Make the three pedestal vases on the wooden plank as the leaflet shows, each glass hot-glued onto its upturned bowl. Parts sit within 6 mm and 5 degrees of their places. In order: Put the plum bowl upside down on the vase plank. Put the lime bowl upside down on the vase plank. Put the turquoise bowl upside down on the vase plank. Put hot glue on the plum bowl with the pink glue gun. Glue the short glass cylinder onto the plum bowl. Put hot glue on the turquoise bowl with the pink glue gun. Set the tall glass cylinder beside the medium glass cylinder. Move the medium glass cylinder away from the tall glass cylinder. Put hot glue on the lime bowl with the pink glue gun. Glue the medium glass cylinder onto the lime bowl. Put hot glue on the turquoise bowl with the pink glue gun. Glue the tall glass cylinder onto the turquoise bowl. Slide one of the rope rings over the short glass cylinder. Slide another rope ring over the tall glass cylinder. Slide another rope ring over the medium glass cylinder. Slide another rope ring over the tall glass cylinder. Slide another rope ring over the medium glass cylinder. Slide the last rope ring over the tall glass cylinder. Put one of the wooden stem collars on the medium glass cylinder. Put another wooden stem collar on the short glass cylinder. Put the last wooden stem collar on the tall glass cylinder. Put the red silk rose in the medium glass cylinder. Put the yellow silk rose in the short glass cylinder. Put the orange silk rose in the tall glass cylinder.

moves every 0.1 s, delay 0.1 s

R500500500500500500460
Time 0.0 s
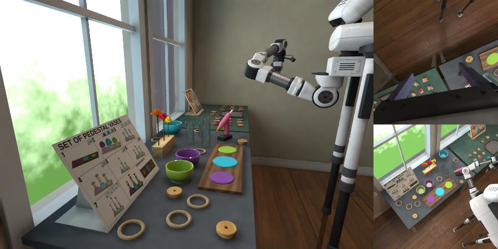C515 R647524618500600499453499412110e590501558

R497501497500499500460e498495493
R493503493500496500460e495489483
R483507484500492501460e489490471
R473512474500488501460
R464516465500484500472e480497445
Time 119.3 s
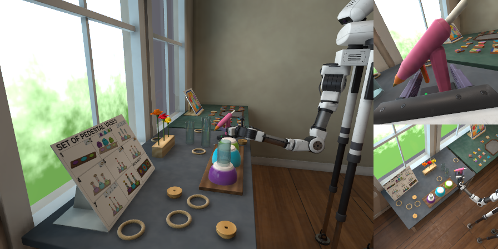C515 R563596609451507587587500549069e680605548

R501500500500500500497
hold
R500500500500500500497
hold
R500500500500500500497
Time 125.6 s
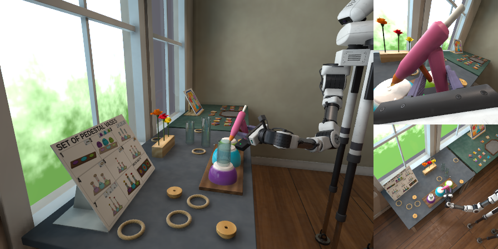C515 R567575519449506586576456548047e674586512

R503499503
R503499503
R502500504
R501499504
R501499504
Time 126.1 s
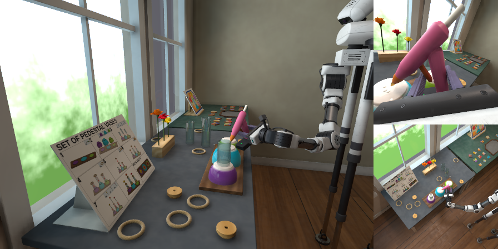C515 R568575520449506586576456548047e675587513

R500499504
R500500504
R500499504
R500499503
hold
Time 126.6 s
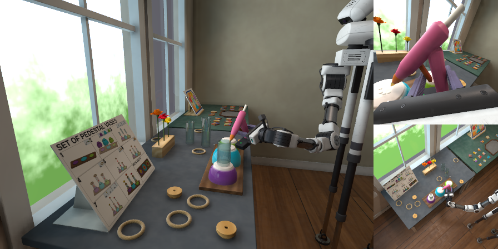C515 R568575522449506586576456548047e676588514

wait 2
R499499501500500500496
R499499501500500500509
R498499502
R497499502
R496499503
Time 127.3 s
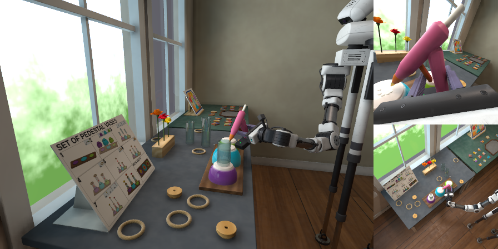C515 R567575523449507586576456548047e675588514

R496499502
R496499501500500500509
R496499500
R496500500501500500509
R496500499
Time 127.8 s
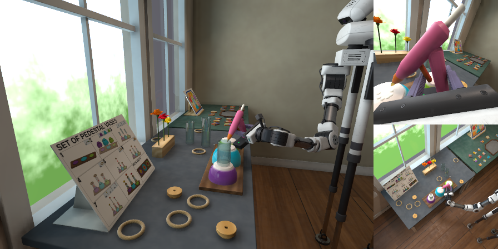C515 R565575524449507586576456548048e674588514

R497499499500500501509
R497499499
R497499498500500500509
R497499497
R497499497500500500509
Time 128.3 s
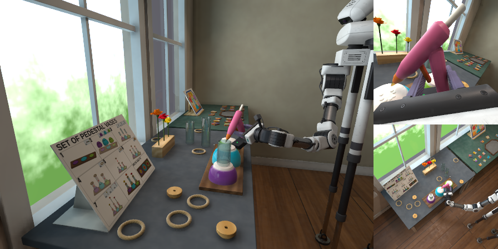C515 R563575523449506586576456548049e672586514

R498499497
R498499497
R499499497
hold
hold
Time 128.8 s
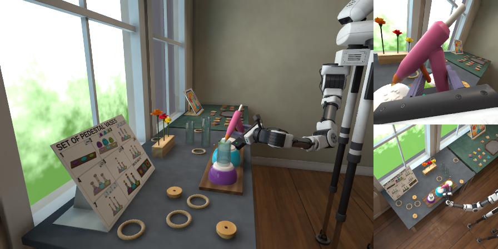C515 R562575522449506586576456548049e671585513

R500500500
hold
R500499500
R501497500
R503494500
R506489504500500501500
R508483511499501502500
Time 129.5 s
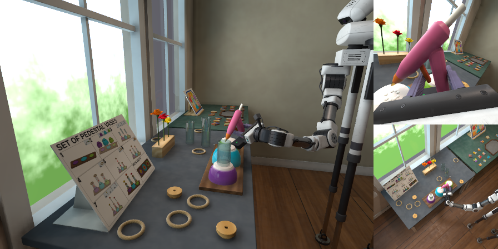C515 R563574522449506586576456548049e671585513

R510480528498503504500
R511481546497506506500e507511511
R512490565496508508500e507517519
R512499576495508510500e506520526
R511510583495509510500e505522532
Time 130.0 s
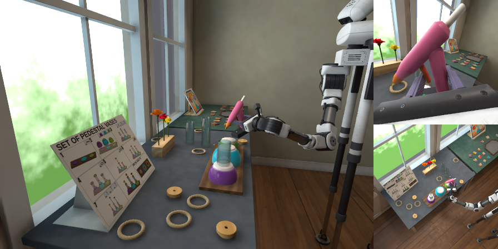C515 R568566544456507590584467544049e674590517

R510516584496509510500e504519533
R508520584497509511509e502516532
R505521583497509511500e499511529
R502525581496509511500e495508525
R501529578496508510509e493505522
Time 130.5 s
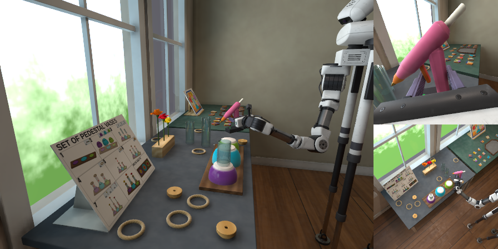C515 R572575588470506595594487531050e675599534

R500533565498507508500
R499534549498505507509
R499533529499503504500
R499528513499501502500
R499521503
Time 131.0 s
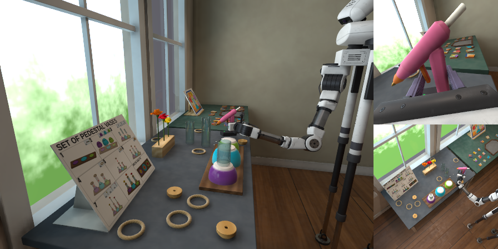C515 R572592615479507597598499521051e672601543

R499513500
R500508499
R500505500500500500509
R500504500
hold
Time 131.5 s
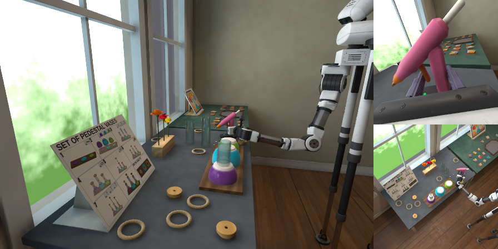C515 R572597615478506597598500522050e673602545

hold
R500502500
hold
hold
R500502500500500500518
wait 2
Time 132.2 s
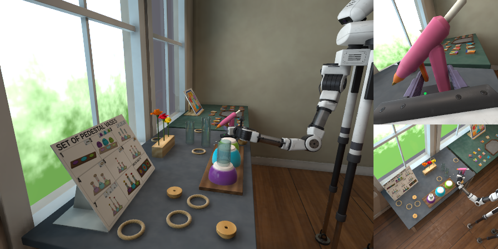C515 R572598615478507597598500522065e673602545

hold
R500500497
R501500492
R502497483499500500500
R502493473497500499500
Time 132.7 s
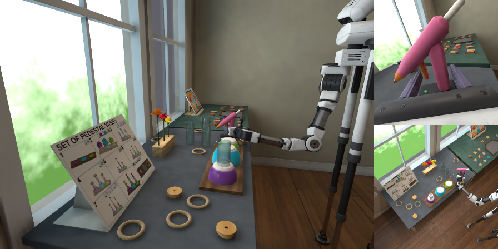C515 R572598613478507597598500522069e674602545

R496483465493500498500e494492480
R487472463488499496500e481482469
R476460464481498494500
R467451467476497492500
R461446469472496491500
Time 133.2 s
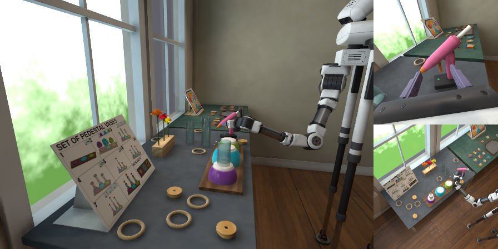C515 R565584595478529593597498524069e667595533

R458448468471496491500
R454456466470495492500e441415477
R449468465470495492500e445412493
R447479470471495492500e451416512
R450487480474495493500
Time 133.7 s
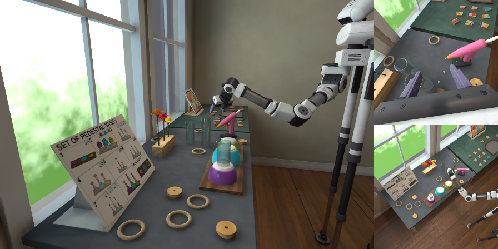C515 R541563577481575563594497533069e637556518

R459492491479496495500
R472495499486497497500
R485497503492498499500
R494500502
hold
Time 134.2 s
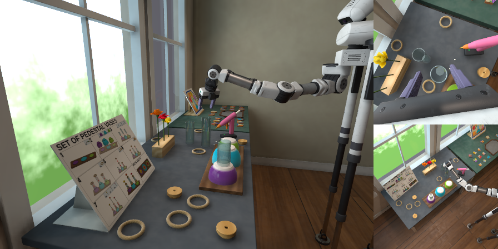C515 R526559574484591539592499538069e621529534

hold
hold
R500501500
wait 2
R501504499500500500516
R502509499
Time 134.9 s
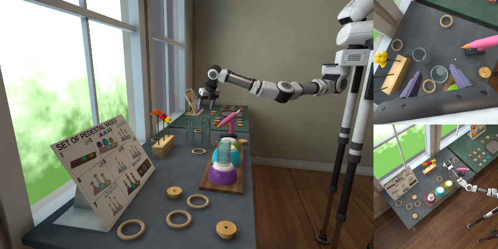C515 R526559574484591539592500538069e621529534

R502517498
R502523498
R502529498
R502531499
R501530500e503514498
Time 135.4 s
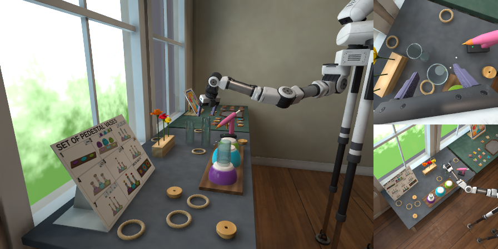C515 R527570573484591539592500538085e623535532

R500525500e503509498
R500518499
R500511499
R500505500
hold
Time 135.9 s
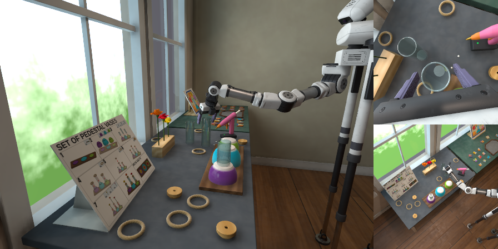C515 R527580573484591539592500538085e624541531

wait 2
R500500500500500500460
R500500500500500500460
R500500500500500500460
hold
R500500500500500500460
R500500500500500500460
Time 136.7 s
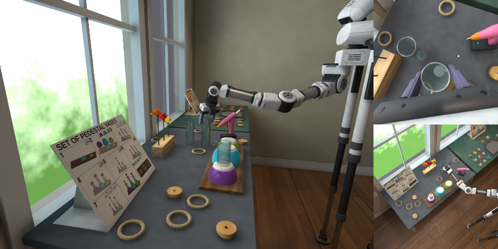C515 R527580573484591539592500538056e624541531

R500500500500500500490
R500500500500500500490
R500497500500500500490
R500492500
R501482496
R504470489500499500500
R509459477500497500500
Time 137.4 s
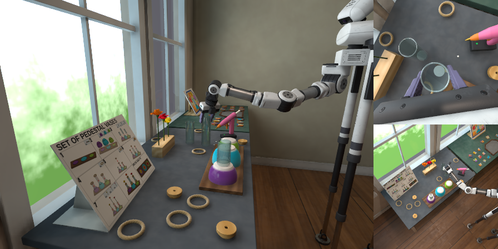C515 R527577572484591539592500538055e624540531

R514452464500494500500
R518453451500491500500e517488464
R521456442500488500500e523489459
R524465435500486500500e525493459
R525473431500485500500e528497461
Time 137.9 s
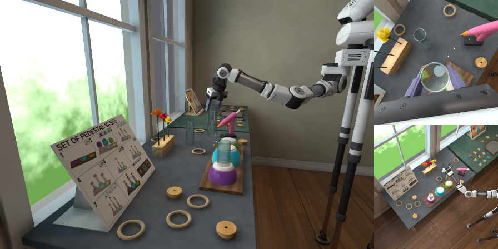C515 R535555552479591537587500550055e631533516

R525482428500484500500e531499462
R525488425500484500500e532500465
R524493428500485500500e531501470
R521497435500487500500
R516500450500490500500
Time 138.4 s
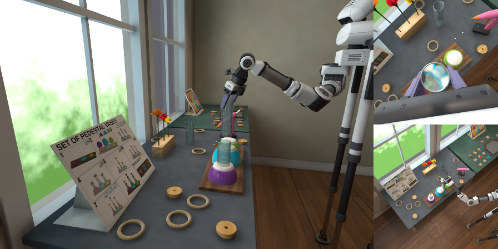C515 R548546515470591529570500572055e647533498

R511502467500493500500
R506502482500496500500
R502501493
hold
hold
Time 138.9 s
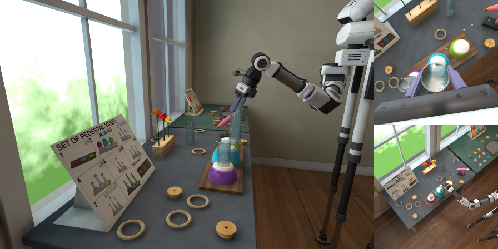C515 R553547499466591526561500579055e653534493

hold
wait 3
R498501502
R494504504
R488508508
R485511511
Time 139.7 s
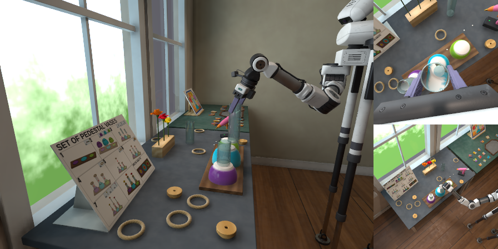C515 R551548501466591526561500579055e652535494

R486513511
R489514508
R494511504e498502502
R498508501
R500505499
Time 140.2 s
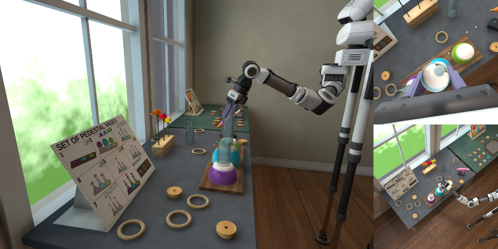C515 R546555505467591526561500579055e648536497

hold
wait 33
R500500500
R500498500
R500496500
R499494501
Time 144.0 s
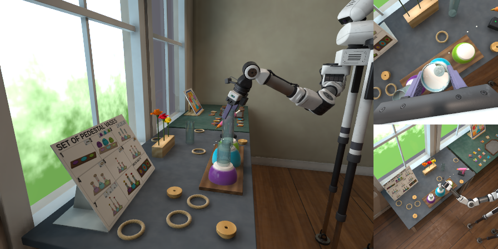C515 R546556505466591526561500579055e649537497

R499493501
R499495500
hold
R500498500
hold
hold
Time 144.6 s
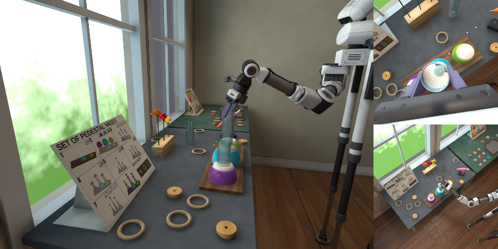C515 R545554505467591526561500579055e648535497

hold
R500496500500500500507
R500492501
R499486506
R496484513
R491486527500501500500
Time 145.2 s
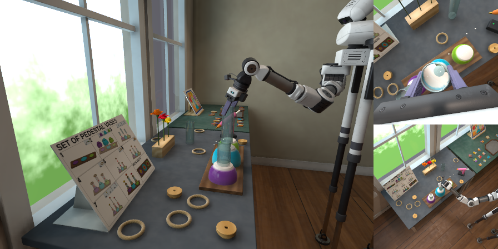C515 R545551506466591526561500579055e647534498

R487491540
R483499553500503500500e483497517
R481507560500504500500
R480512562500505500500
R480515562500505500500
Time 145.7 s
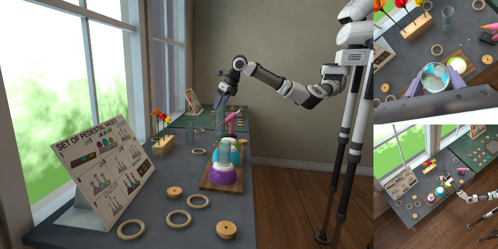C515 R538548527468591527564500577055e639532505

R480519561501505500500
R481523559501505501500e480506530
R482528556500505500500e484506530
R484531551500505500500e485507530
R487533541500504500500e489509526
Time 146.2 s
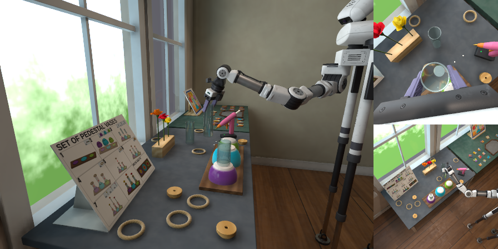C515 R527560559470591530571500571055e628535521

R490534529
R494530515500501501500
R498526506
R500519500
R501513500
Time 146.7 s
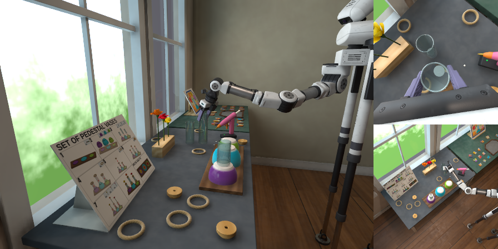C515 R522576572471590531574500568055e625541530

R500507500
R500503500
hold
hold
R500501499500500499530
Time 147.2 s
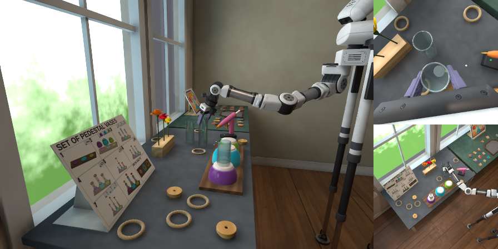C515 R523580572471590531574500567055e625543531

hold
hold
hold
hold
hold
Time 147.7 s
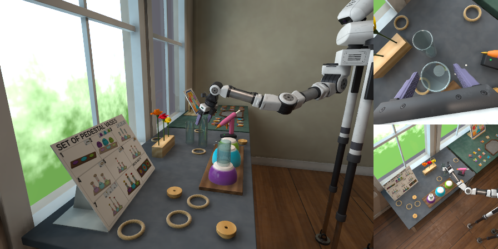C515 R523581572472591531574500567085e625543531

R500496501
R500489501
R501477501
R503463502501501501500e498482494
R507456506504503502500
R515457513508505503500
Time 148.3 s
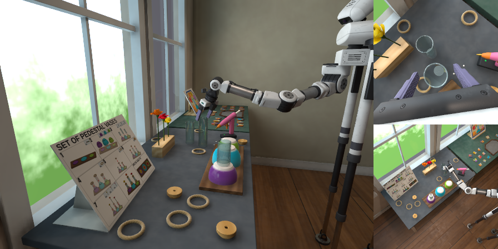C515 R523572573471590532574500567085e624539530

R525471520514508505500
R536491525520511507500
R543510525523513509500e535561478
R547524522525513510500e544572485
R549533519526513511500e551577496
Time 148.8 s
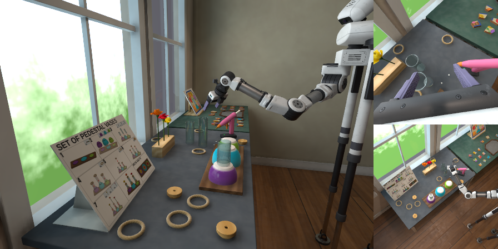C515 R537561583469575559584492554085e633552521

R548538516526513512500
R546541515526512513500
R545544514526511513500
R543543514524509512500
R538539512520508511500
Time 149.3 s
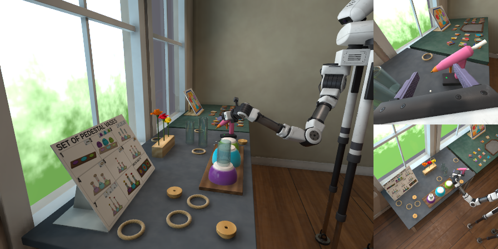C515 R562579592473534590595493531085e662590527

R530532509515506508500
R521522506510504505500
R512512503506502503500
R505505501502501501500
hold
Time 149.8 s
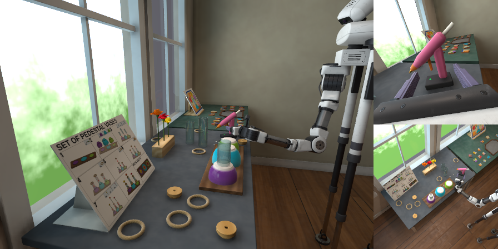C515 R575593596478507597598500522085e677602541

hold
hold
hold
R499503506500500500484
R497505513
R496507521e497499501
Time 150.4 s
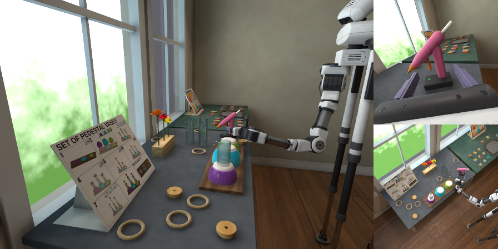C515 R575594598479507597598500521085e677603541

R495507526
R494506527
R495505526
R495503521
R496501517
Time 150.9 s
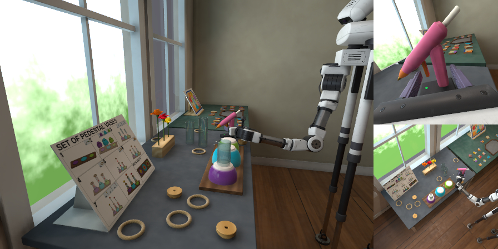C515 R573597611479507597598500521069e674602543

R497500511
R499501507
hold
R500500501
hold
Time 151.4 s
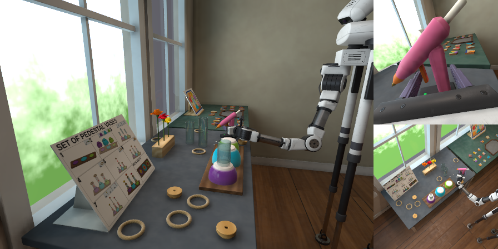C515 R572597615479507597598500521069e673602544

hold
R500500500500500500497
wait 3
R500500500500500500497
hold
R500500500500500500497
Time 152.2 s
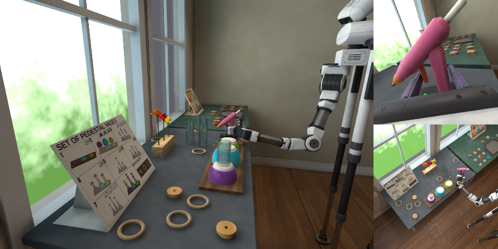C515 R572597615479507597598500521063e673602544

hold
R500500500500500500497
hold
R500500500500500500497
hold
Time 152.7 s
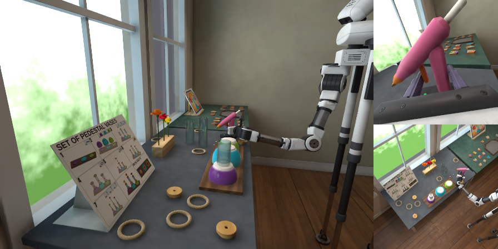C515 R572597615479507597598500521057e673602544

R500500500500500500497
hold
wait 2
R500497500
R500492500
R500484499
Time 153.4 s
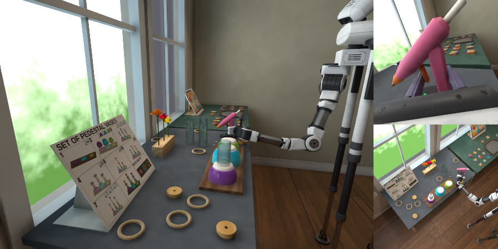C515 R572597615479507597598500521052e673602544

R500477497
R499473489
R498469478
R497469464501499499500e496493482
R495470454501497497500e497492479
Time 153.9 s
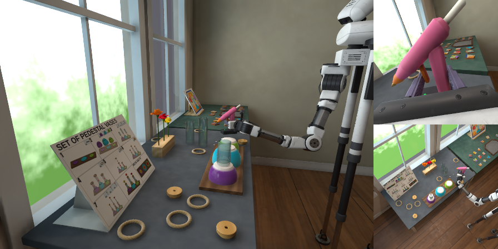C515 R571586611479507597598500522052e671600541

R494471446502496495500e499492478
R494472443502495493500e499491478
R494476440503493491500e501491478
R493480439503492491500
R493487438503492491500
